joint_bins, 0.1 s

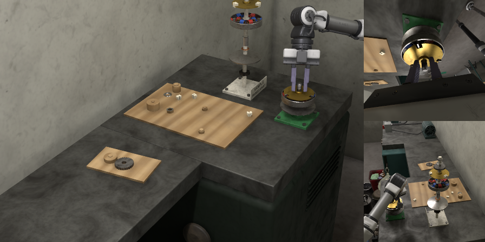R joints 99 80 -73 127 -62 95 122, 536 -132 972, 0 48 -88, -100 -1 0, 25. Torso joints 617. Base. Camera 604 1520 1856, 16 -84 -52, -99 -17 -3

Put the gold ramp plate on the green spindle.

128 128 128 128 128 128 128 88 128 128 128 128
